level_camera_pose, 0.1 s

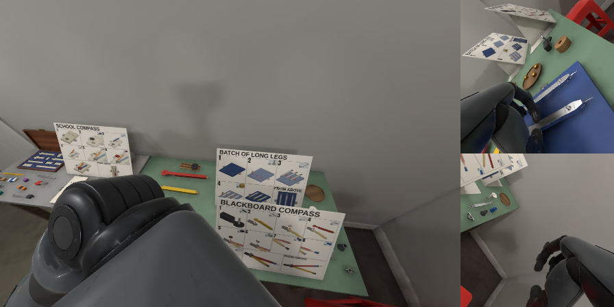R 626 416 -169, 44 90 5, 3 -7 100, 11, tips 18 27 108, 26 65 109, 6 44 74, -13 40 66. L -444 745 272, 9 96 27, -98 14 -17, 1, tips 16 -33 108, 25 -55 109, 6 -45 63, -14 -43 56. Base. Head 45 47. Camera 759, 0 73 68, 100 0 0
R657604208544590505503493600011t500500500i500500500m500500500r500500500 L389686318509596527402514483001t500500500i500500500m500500500r500500500 B500500500 E500500

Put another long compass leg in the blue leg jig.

L389686318509596527402514483002t500501500i500499500
